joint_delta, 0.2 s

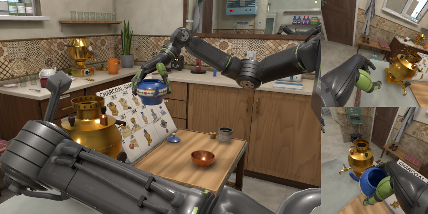R joints 57 39 -32 84 74 -79 14, 578 -197 1058, -14 39 -91, 94 35 0, 96, tips 15 -10 123, 22 107 124, 4 102 126, -13 98 122, -28 106 101. L joints 44 57 -35 79 105 -48 20, 593 295 1034, 7 -81 -58, -100 -9 0, 24, tips 15 -20 124, 15 -74 125, 7 -44 74, -10 -40 66, -22 -39 59. Torso joints 461. Base. Camera 250 688 1279, 30 -91 -28, -95 -32 0

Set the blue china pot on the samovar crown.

R551446465504404504643488t501536503i499476505m500487500r501494500 L499500500501500500500499t500500500i500500500m500500500r500500500l500500500 B500500500
